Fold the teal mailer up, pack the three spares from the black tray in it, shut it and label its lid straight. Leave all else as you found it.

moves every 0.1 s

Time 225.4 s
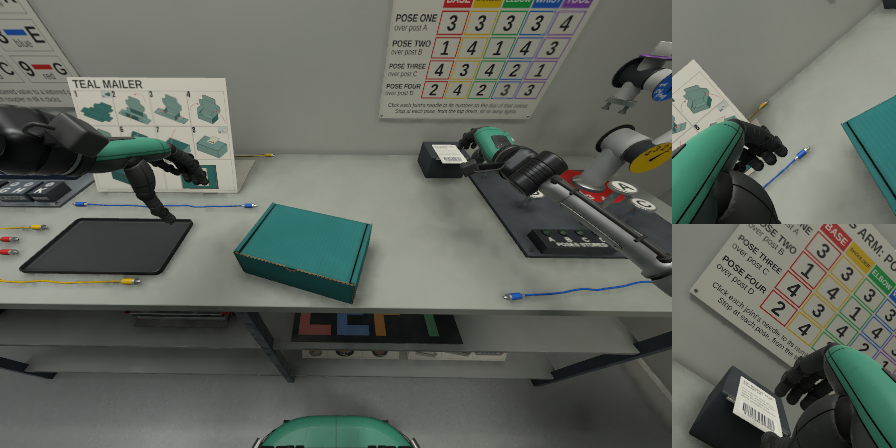C546 R586574385500574567500433574035t515522624i521572626m504572625r487573621l472575610e615564255 L435562325511599512480514403076t515499625i521407626m504408625r488407621l472406607e373532229 E500536

hold
hold
R499499500
hold
R500500500
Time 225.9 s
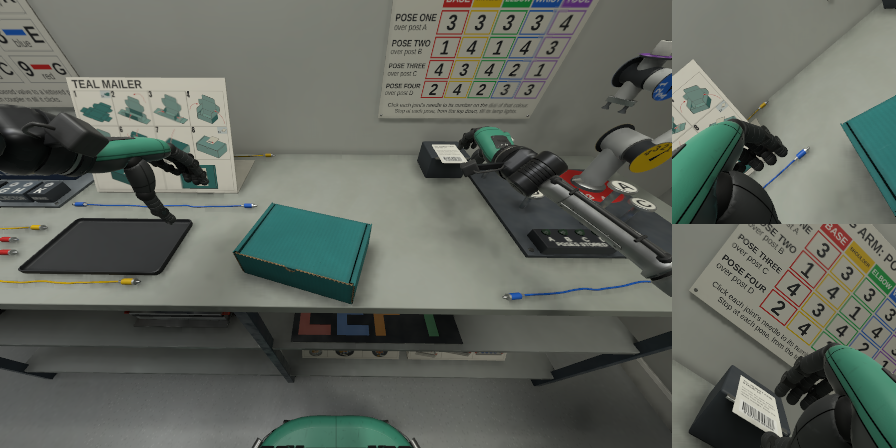C546 R586574385500574567500433574035t515522624i521572626m504572625r487573621l472575610e615564255 L435562325511599512480514403076t515499625i521407626m504408625r488407621l472406607e373532229 E500536

R501501501
R503508511
R505518524
R505521531
R504515531
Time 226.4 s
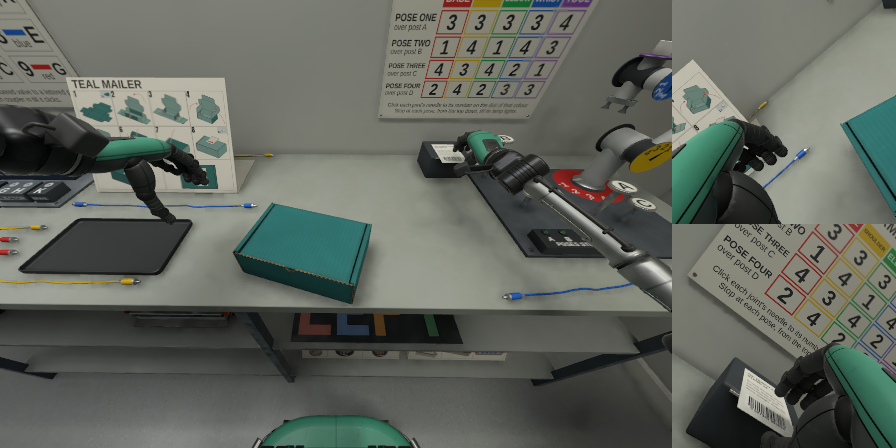C546 R588581395500575567500433575035t515522624i521572626m504572625r487573621l472575610e610566261 L435562325511599512480514403076t515499625i521407626m504408625r488407621l472406607e373532229 E500536

R502507527
R501502522t500501500i500497500m500498500r500498500l500499500
R500499513t500507500i500494500m500493500r500493500l500494500
Rt500511500i500494500m500489500r500489500l500489500
R500499499t500503501i500494500m500495500r500495500l500495500
